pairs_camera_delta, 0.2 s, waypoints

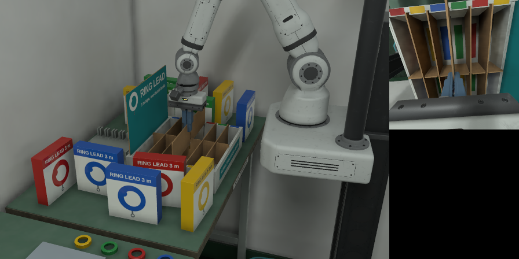R -22 -8 1517, 1 89 46, -94 -15 29, 2. Base. Camera 772, 1 -90 -43

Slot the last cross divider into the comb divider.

position x=+0 y=+3 z=+1 grip=-2 | base forward=+0 left=+0 turn_left=+0.0
